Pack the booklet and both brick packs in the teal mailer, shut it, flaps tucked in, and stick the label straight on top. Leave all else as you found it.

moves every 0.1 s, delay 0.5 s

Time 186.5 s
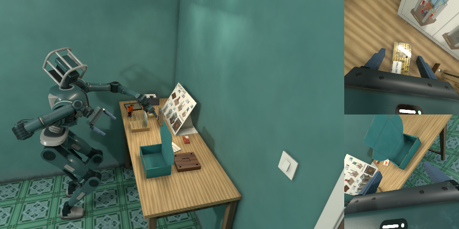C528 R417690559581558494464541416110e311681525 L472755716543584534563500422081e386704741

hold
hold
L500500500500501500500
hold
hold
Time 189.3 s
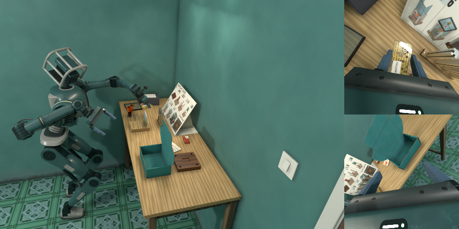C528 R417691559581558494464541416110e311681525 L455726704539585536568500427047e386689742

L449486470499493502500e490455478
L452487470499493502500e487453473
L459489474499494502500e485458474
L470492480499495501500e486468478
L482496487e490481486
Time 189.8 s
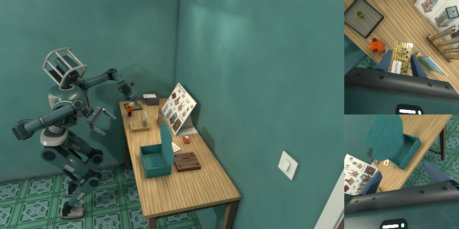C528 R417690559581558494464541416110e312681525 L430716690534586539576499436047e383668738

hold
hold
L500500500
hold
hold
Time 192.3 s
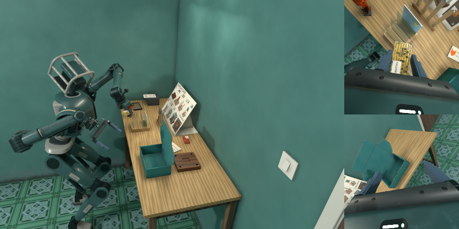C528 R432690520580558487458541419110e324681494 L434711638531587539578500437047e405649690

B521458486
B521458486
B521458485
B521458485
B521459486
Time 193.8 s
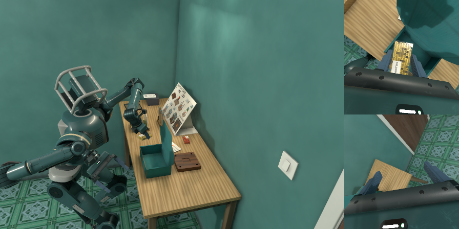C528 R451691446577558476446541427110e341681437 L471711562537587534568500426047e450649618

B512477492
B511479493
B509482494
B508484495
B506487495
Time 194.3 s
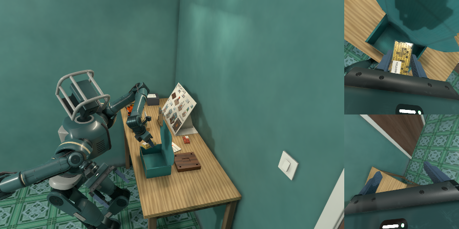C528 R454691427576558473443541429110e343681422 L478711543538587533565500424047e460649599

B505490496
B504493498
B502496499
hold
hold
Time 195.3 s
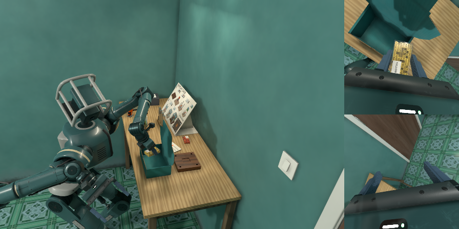C528 R455690414576558471441541430110e345681412 L482711529539587532563500422047e466649586

L508526531500511500500
L510535538500515500500
L510544538500519499500
L508548532500521499500
L505547521500517500500
L503544511500510500500e507522511
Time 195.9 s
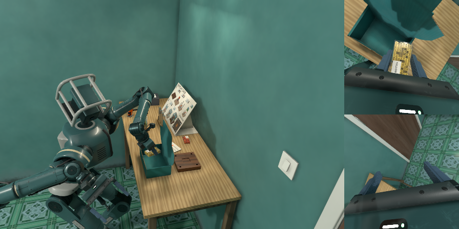C528 R455691414576558471441541430110e345681412 L483715533541587529557500418047e467652594

L501540504500504500500e509519499
L500536501e509517492
L500530500
L500524500
L500514500
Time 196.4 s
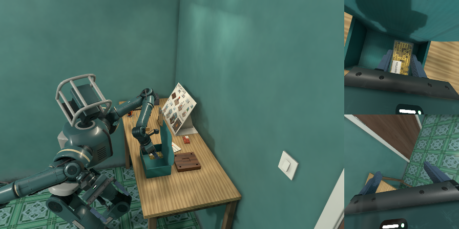C528 R455690414576558471441541430110e345681412 L487738549548587515530500404047e470665611

hold
hold
hold
L501501500500500499535
L500498500
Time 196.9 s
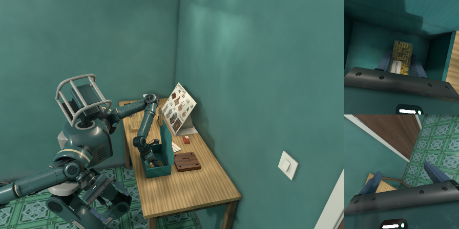C528 R455690414576558471441541430110e345681412 L487753550548587513527500404047e474672609

L500489500
L500476500
L500461502501499499500
L497453507501497499500e485473513
L490453520500490500500e480472521
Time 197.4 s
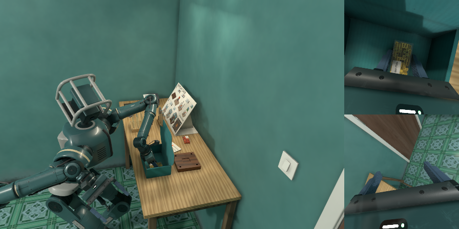C528 R455691414576558471441541430110e345681412 L487754549547588513527499404058e474672609

L483457534499484500500
L478461544499479501500
L477463549500477501500
L480464551500476501500
L485463552500476501500e463497541
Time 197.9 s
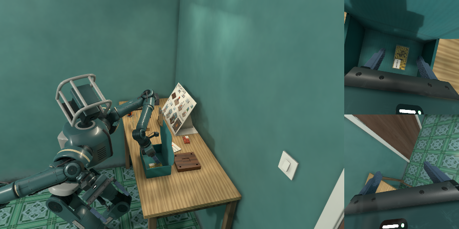C528 R456691414576558471441541430110e345681412 L485735553547587516533500406082e467662615

L492463553500476501500e461499539
L500464553500477501500e461500534
L512468552500477502500e470506527
L524473550500476502500e481508518
L537482544500476501500e491502507
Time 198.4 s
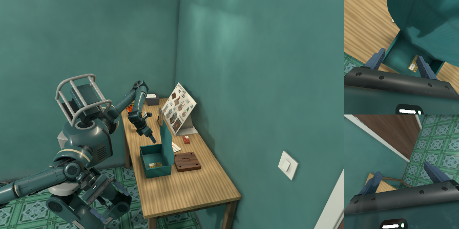C528 R455691414576558471441541430110e345681412 L474715577537587532567498426082e450657635

L546492539500478500500e502498498
L552503532500480500500e513499491
L555513526500481500500e522501485
L556522521501483500500e528503481
L555528518501485500500
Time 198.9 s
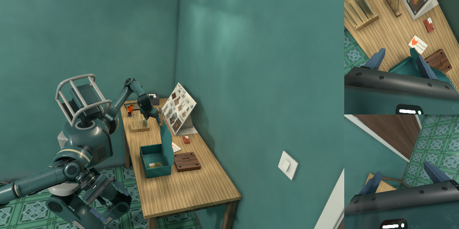C528 R455690414576558471441541430110e345681412 L482700603520589542591499459082e436659647

L552534516501486500500
L550538515500487499500
L547542513500489499500
L544546512501490499500
L540548511501490500500
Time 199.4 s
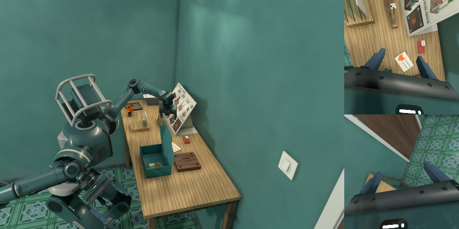C528 R455690414576558471441541430110e345681412 L508706617504589545600500490082e447659639

L535548511500491500500
L524546509500494499500
L514543507
L506535505501499499500
L502527504
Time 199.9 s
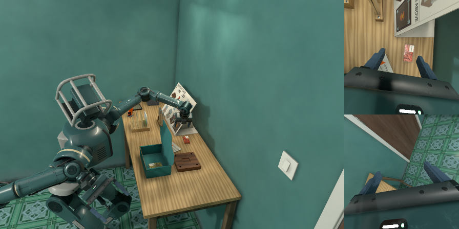C528 R455690414576558471441541430110e345681412 L531727623494589545599501511082e465670627

L500515502
L500506501
hold
hold
L500502500
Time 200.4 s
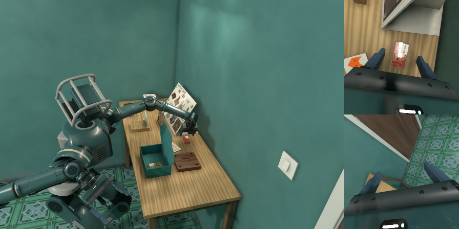C528 R455690414576558471441541430110e345681412 L538747627492589545599500517082e471681621

L500504501
L499505501
L499506501
L499506501
L500506501
L500506501
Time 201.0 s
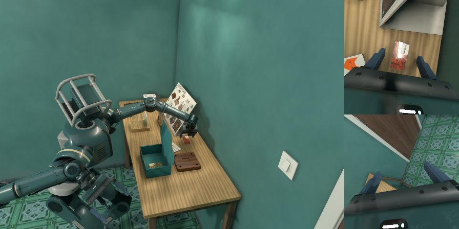C528 R455690414576558471441541430110e345681412 L538749627492589545599500517082e471682621

L500506500
L500506500
L499505501
L499505501
L499506501
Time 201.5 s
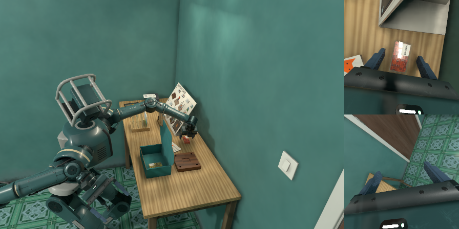C528 R455690414576558471441541430110e345681412 L538752627492589545599500517082e471684621

L500506500
L500506500
L500500500
hold
hold
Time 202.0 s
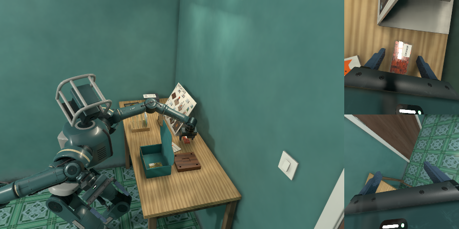C528 R455690414576558471441541430110e345681412 L537755628492589545599500517082e471685622

hold
hold
hold
hold
hold
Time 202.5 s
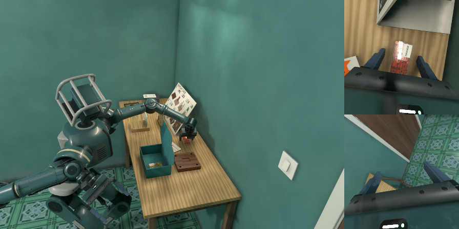C528 R455691414576558471441541430110e345681412 L538755628493589545599500517082e471685622

hold
L500500500501500500460
L500500500501500500460
L500500500500500500460
L500500500500500500460
L500500500500500500460
L500500500500500500460
L500500500500500500490
L500500501500500500490
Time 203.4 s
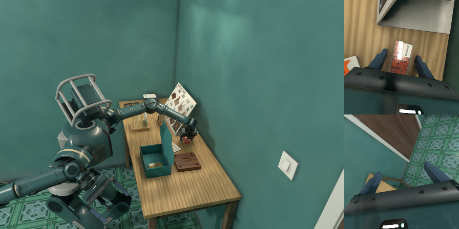C528 R455691414576558471441541430110e345681412 L538755628492589545599500517062e472685621

L500494500500500500490
L500484500
L497470498499503500500
L493458495499507500500
L487451491500514500500
L480449487500520500500
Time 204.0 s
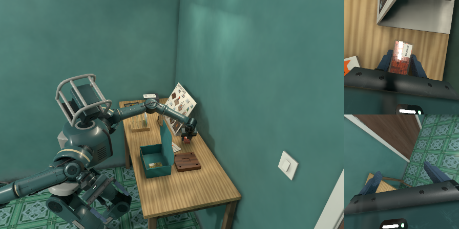C528 R456691414576558471441541430110e345681412 L538754628492589545599500517047e471685622

L476448484500524500500
L474448483500525500500
L474448481500524500500
L473449480500522500500
L472450478500520501500
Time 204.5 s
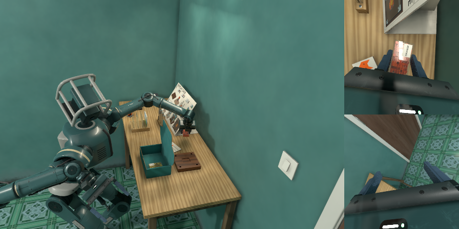C528 R456691414576558471441541430110e345681412 L533734624501589546600500498047e464673630

L471451476500518501500
L471452474500517501500
L471453472500517501500
L470456469499517500500e487479496
L470458465499517500500e484473492
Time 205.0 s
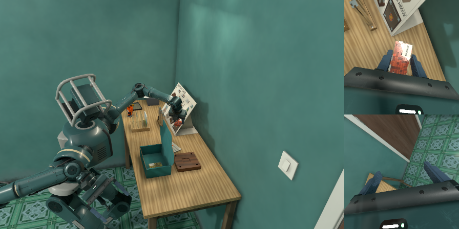C528 R455690414576558471441541430110e345681412 L519707614520589542591499458047e450662639

L469463460500518500500e487473488
L469470455500519501500e492478486
L470481451500520501500e497483485
L471493447500520500500e501485483
L474507445500519500500e506488481
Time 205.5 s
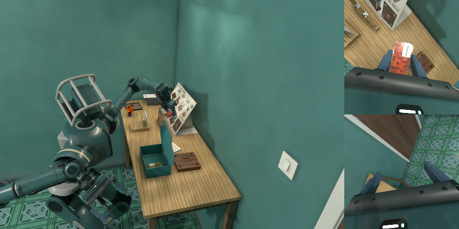C528 R456690414576558471441541430110e345681412 L504683598532589533574499433047e442652639

L479520446499518500500e510492480
L483532449499516501500
L487541453499514501500
L490546457499512500500
L492549461499511500500
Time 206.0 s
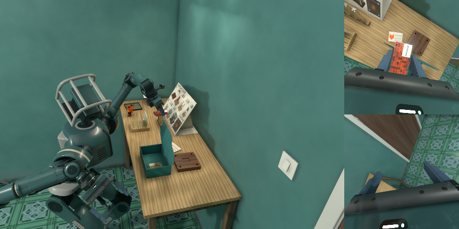C528 R455690414576558470441541430110e345681412 L489676573541588522547500412047e441643630

L493551463499510500500
L494553465500509501500
L495554468500508501500
L496553470499508500500
L497545475499506500500
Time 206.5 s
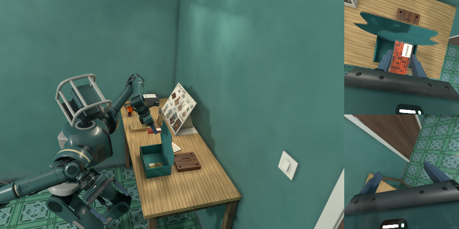C528 R455690414576558470441541430110e345681412 L483696549545589511524500403047e451643618

L498533481499504500500
L499520489499503500500
L499509495
hold
L500500500
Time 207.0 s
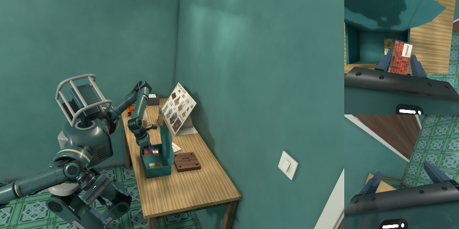C528 R455691414576558471441541430110e345681412 L481723533545589504509500400047e463648602

hold
B496501503
B485504512
B470508524
B456511535
L499499501500500499500 B447513542
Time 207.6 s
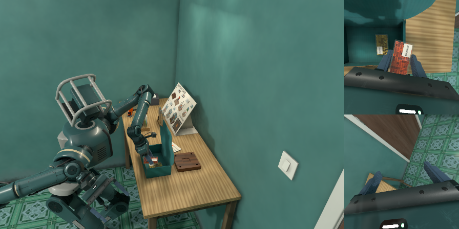C528 R455691414576558471441541430110e345681412 L481728530545589502507499400047e466651599

B443513545
B445513544
B453511538
B466508527
B482504514
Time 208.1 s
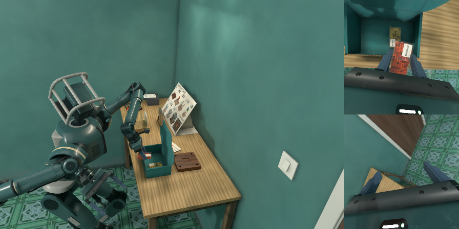C528 R450691426578558478448541425110e340681414 L464728545545589507516499401047e443651611

hold
hold
hold
hold
hold
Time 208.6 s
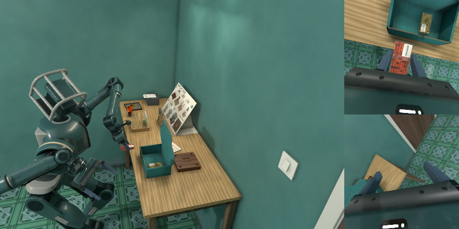C528 R440690441580558487457541419110e333681416 L441728561545589512527499404047e412651624

hold
L510501503
L522502506
L537504510
L548505512
L556506512500499500500e508515503
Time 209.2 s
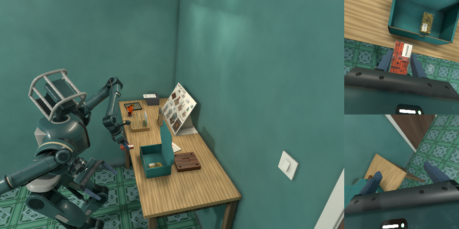C528 R441691441580558487457541420110e333681416 L442728560544589512527499404047e413651624

L558507510e510515497
L558511508e513518492
L554517507e515521490
L537526504500500500500
L519534502
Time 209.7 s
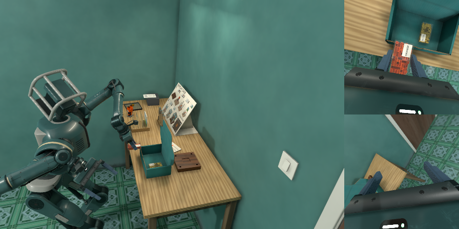C528 R441690441580558487457541419110e333681416 L458730565544589512527500404047e415657627

L506536500
L502534500500500499500
L500529499
L499523499
L499513500
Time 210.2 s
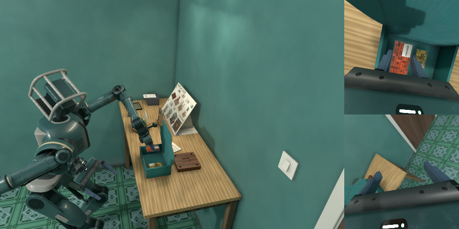C528 R441691441580558487457541419110e333681416 L483739569543590513529500404047e422667623

L500505500
L500500500
hold
hold
hold
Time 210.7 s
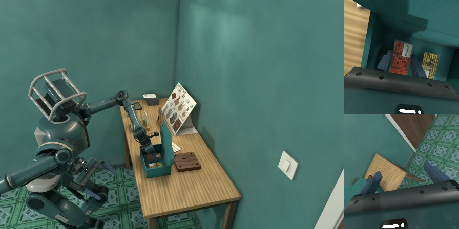C528 R441691441580558487457541419110e333681416 L483754569544589513528500404047e425674622

hold
hold
L501499500
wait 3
L500500500500500500518
hold
hold
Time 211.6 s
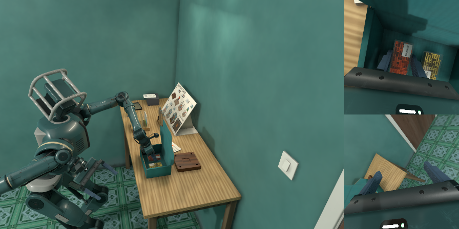C528 R441690441580558487457541419110e333681416 L484754569544589513528500404047e425674622

hold
hold
hold
L500494500
L499484499
L499470500500501500500e493482503
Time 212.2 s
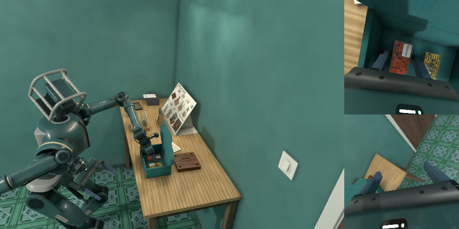C528 R441690441580558487457541419110e333681416 L484754569544589513528500404065e425674622

L498458502500502500500
L494453511500507499500
L487456524499516498500
L485466539499524498500
L487477548499529498500
L495490553499531497500e458514562
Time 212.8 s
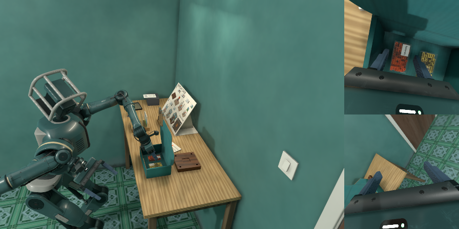C528 R441691441580558487457541419110e333681416 L483746569544589512528500404065e422668623

L506502555499531497500
L517511553499530497500
L526516548499529497500
L534518540500529497500e502536509
L543519529500529496500
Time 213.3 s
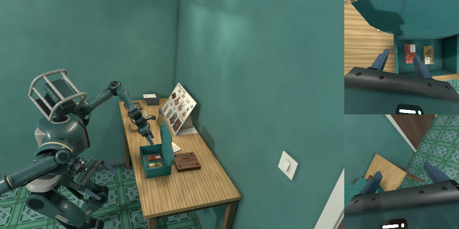C528 R441691441580558487457541419110e333681416 L477728586548588495491499400065e404666651

L549519512500526497500
L550514491500521497500
L544515475500515498500
L536522469500510499500
L525527473501505499500
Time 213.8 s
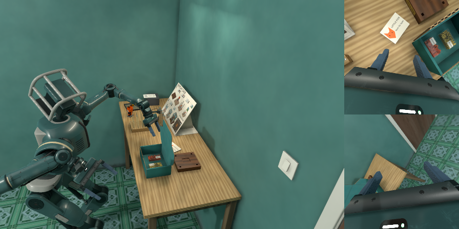C528 R441690441580558487457541419110e333681416 L488734610542585469442498418065e399683661

L514527483501502499500
L506520492
L502511498
hold
hold
